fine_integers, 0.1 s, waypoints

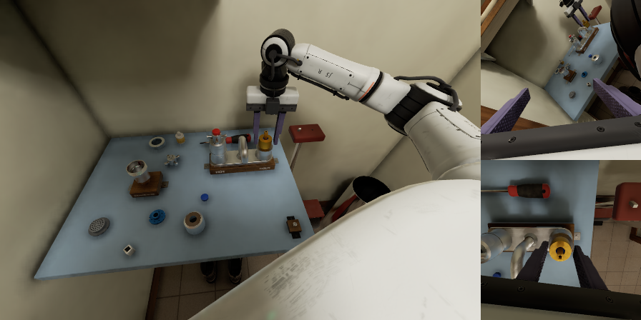R 478 -329 110, 0 0 -100, -53 -85 0, 51. L 205 315 331, 70 -60 -38, -68 -42 -60, 128. Base. Head -30 48. Camera 138 -39 498, 58 -33 -74, -50 -87 0
47823,-32852,10987,30176,-8684,-3,5109,20500,31528,33059,-19857,16938,-17470,12800,0,0,0,-5228,8362

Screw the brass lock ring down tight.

47848,-32841,10943,31363,-1541,2,5108,20428,31555,33038,-19899,16951,-17443,12800,29,13,5,-5224,8361
